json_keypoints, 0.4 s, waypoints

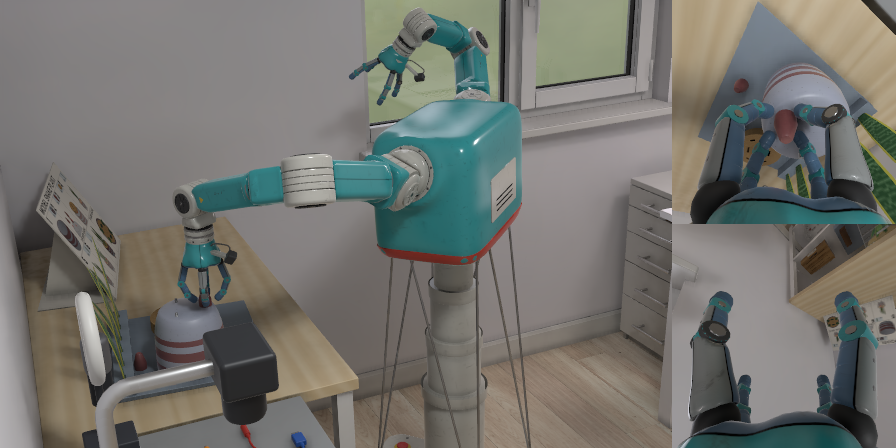R 329 -278 434, 64 1 -76, 53 72 46, 126, tips 0 -73 123, 72 0 123, 0 72 123, -72 0 123. L 342 553 162, 0 1 -100, -55 83 1, 34, tips 0 24 123, 23 0 123, 0 -23 123, -24 0 123. Base. Camera -674 1853 920, 44 -82 -35, -89 -46 -5
{"right": {"points": [251.5, -279.2, 526.0, 290.3, -330.2, 400.9, 367.4, -225.5, 467.6], "thumb": [0.0, -72.6, 123.2], "index": [72.4, 0.0, 123.2], "middle": [0.0, 72.4, 123.3], "ring": [-72.5, 0.0, 123.2]}, "left": {"points": [341.4, 552.1, 282.1, 326.7, 575.6, 162.3, 356.4, 530.9, 161.9], "thumb": [0.0, 23.7, 123.1], "index": [23.5, 0.0, 123.0], "middle": [0.0, -23.4, 122.8], "ring": [-23.9, 0.0, 123.3]}, "base": [0.0, 0.0, 0.000]}

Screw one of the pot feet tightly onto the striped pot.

{"right": {"points": [251.3, -279.3, 525.9, 290.2, -330.2, 400.9, 367.3, -225.5, 467.6], "thumb": [0.0, -72.5, 123.2], "index": [72.3, 0.0, 123.3], "middle": [0.0, 72.3, 123.3], "ring": [-72.3, 0.0, 123.3]}, "left": {"points": [341.1, 551.7, 281.7, 314.7, 555.8, 161.7, 368.2, 550.2, 161.8], "index": [23.2, 0.0, 122.7], "middle": [0.0, -23.2, 122.8], "ring": [-24.0, 0.0, 123.2]}, "base": [0.1, 0.0, 0.000]}
